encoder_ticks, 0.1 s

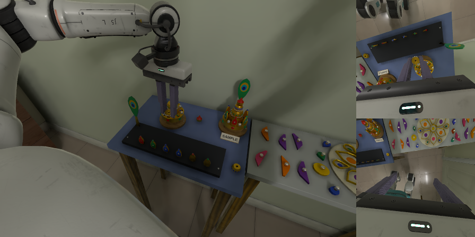R joints 155 25 -126 81 -35 102 -138, 404 -174 362, 0 0 -100, 0 -100 0, 128. L joints 122 62 -117 106 -75 88 50, 431 326 100, 0 0 -100, -16 99 0, 26. Torso joints 216. Base. Head 38 43. Camera 135 52 438, 58 46 -68, 62 -78 0
3816,2338,616,2966,1646,3206,476,128,3439,2754,714,3258,1191,3046,2614,26,216,0,0,2048,2485,2534

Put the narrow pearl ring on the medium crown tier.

3816,2337,616,2965,1646,3207,476,128,3456,2730,697,3190,1210,3052,2663,21,216,0,0,2048,2485,2534
